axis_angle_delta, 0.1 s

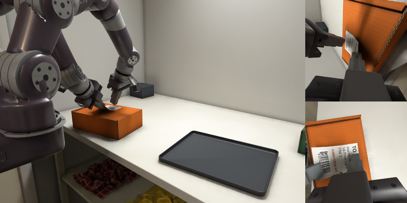R 459 67 107, -2 48 -88, 96 24 11, 0. L 372 40 113, 66 37 -65, -65 -14 -75, 0. Base. Camera -87 -700 362, 69 67 -27, 70 -72 -1

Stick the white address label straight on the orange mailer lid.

right position: -0.1 0.4 -0.9; rotation: 0.88 -0.48 -0.08 0.3; gripper: 0.2
left position: 0.0 0.0 -0.1; rotation: 0.04 1.00 -0.02 0.7; gripper: 0.0
base: 0.0 0.0 0.0
